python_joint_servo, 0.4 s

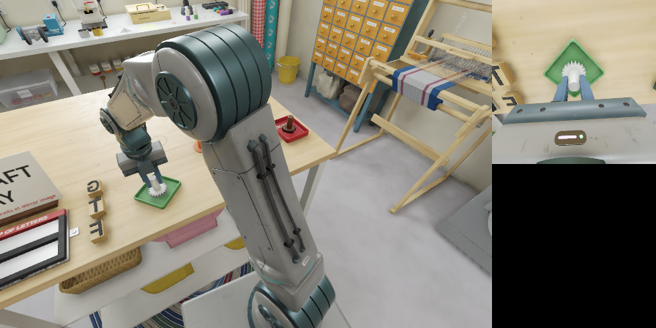R joints -22 20 5 106 -2 54 23, 469 210 54, 0 0 -100, 10 -99 0, 21. Torso joints 415. Base. Head -23 47. Camera -18 120 568, 63 -26 -73, -38 -92 0
arm.servo_j([-0.388, 0.354, 0.094, 1.858, -0.039, 0.939, 0.395])
arm.gripper.move(0.021)
torso.move(0.415)
base.move(0.000, 0.000, 0.000)
head.move(-0.394, 0.826)

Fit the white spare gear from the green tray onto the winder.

arm.servo_j([-0.373, 0.296, 0.095, 1.803, -0.031, 1.050, 0.366])
arm.gripper.move(0.000)
head.move(-0.393, 0.824)
